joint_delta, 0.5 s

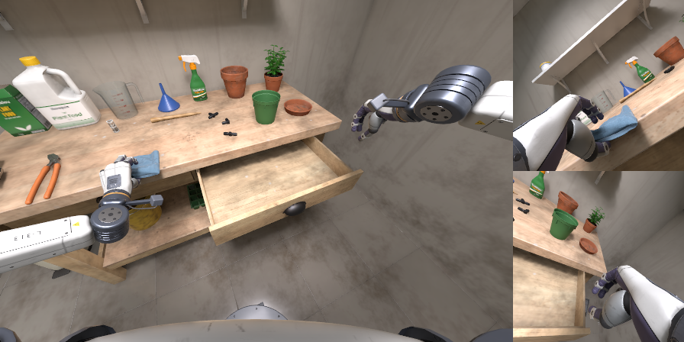R joints 131 69 -122 117 -113 55 -126, 568 -309 312, 21 1 -98, 98 4 21, 22, tips 15 28 124, 24 65 125, 6 65 125, -10 40 66, -22 40 59. L joints 62 83 -98 128 -33 -73 116, 527 414 184, 74 28 -61, -57 -23 -79, 40, tips 15 -19 125, 24 -73 125, 6 -73 125, -10 -40 66, -22 -39 60. Torso joints 616. Base. Camera 130 0 607, 69 0 -73, 0 -100 0

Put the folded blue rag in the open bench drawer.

R500500500500500500500501t500500500i500499501m500500500r500500500l500500500 L506504507503511506491482t500491500i500510500m500510500r500500500l500500500 B500500500
